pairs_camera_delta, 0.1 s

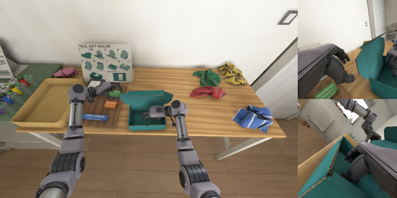R 2 128 765, -42 42 81, -91 -24 -35, 42, tips 16 20 123, 23 76 125, 5 77 126, -11 40 66, -27 37 60. L -192 -32 725, 60 40 69, -46 88 -11, 45, tips 15 -17 125, 23 -77 125, 5 -77 125, -11 -40 66, -27 -38 60. Base. Head 0 52. Camera 1529, 0 -62 -79

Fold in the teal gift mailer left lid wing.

R: position x=+2 y=+10 z=+7 rotation rx=-0.5 ry=-0.3 rz=+0.2 grip=+20 thumb thumb_x=+0 thumb_y=-19 thumb_z=+0 index index_x=+0 index_y=+0 index_z=+0 middle middle_x=+0 middle_y=+0 middle_z=+0 ring ring_x=+0 ring_y=+1 ring_z=+0 little little_x=+0 little_y=+1 little_z=-1 | L: position x=+0 y=+2 z=+0 rotation rx=+0.0 ry=+0.0 rz=+0.0 grip=+1 thumb thumb_x=+0 thumb_y=+0 thumb_z=+0 index index_x=+0 index_y=-1 index_z=+0 middle middle_x=+0 middle_y=+0 middle_z=+0 ring ring_x=+0 ring_y=+0 ring_z=+0 little little_x=+0 little_y=+0 little_z=+0 | base forward=+0 left=+0 turn_left=+0.0
